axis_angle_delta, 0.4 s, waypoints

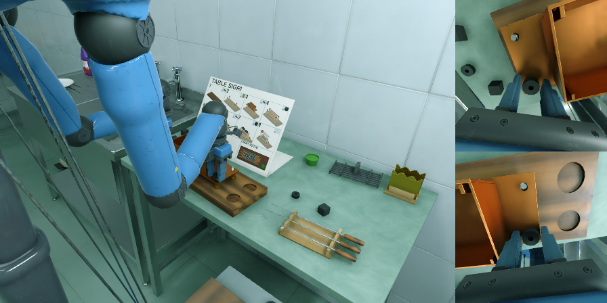R 459 -112 86, 0 -1 -100, -13 -99 0, 35. L 511 169 85, 0 0 -100, -62 -79 0, 35. Base. Camera -246 -651 704, 70 49 -51, 57 -82 0

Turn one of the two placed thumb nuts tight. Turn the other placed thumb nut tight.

right position: 0.0 0.0 0.0; rotation: 0.03 0.05 -1.00 0.1; gripper: 1.5
left position: 0.0 0.0 0.1; rotation: 0.06 -0.15 -0.99 0.1; gripper: 1.5
base: 0.1 0.0 0.0
